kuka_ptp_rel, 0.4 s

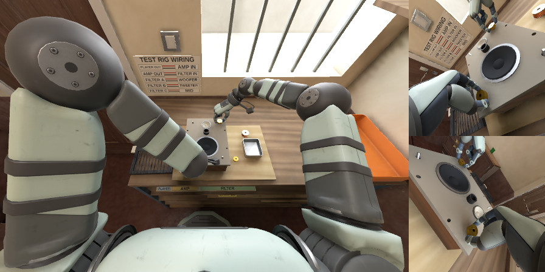R joints 112 11 22 62 -22 -56 -81, 575 -79 126, 1 0 -100, -17 99 0, 13, tips 12 23 104, 13 59 106, 6 38 53, -8 36 47. L joints 140 -9 53 136 58 11 56, 379 54 127, 0 1 -100, -98 -21 0, 13, tips 13 -22 104, 12 -57 105, 6 -37 52, -8 -36 46. Torso joints 755. Base. Head 0 55. Camera 127 -2 637, 57 0 -82, 0 -100 0

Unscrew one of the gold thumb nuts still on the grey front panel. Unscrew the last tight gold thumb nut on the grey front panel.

R: PTP_REL {A1 9.88, A2 2.58, A3 -0.11, A4 21.37, A5 12.68, A6 30.61, A7 19.65}
R: GRIP(15.1)
R: SET_thumb({thumb_x -0.3, thumb_y -1.7, thumb_z 0.0})
R: SET_index({index_x 0.2, index_y 1.3, index_z 0.2})
L: PTP_REL {A1 -5.35, A2 23.25, A3 -5.03, A4 3.82, A5 -16.76, A6 14.18, A7 -55.51}
L: GRIP(14.5)
L: SET_thumb({thumb_x -0.3, thumb_y 0.9, thumb_z 0.2})
L: SET_index({index_x -0.1, index_y -1.7, index_z -0.2})
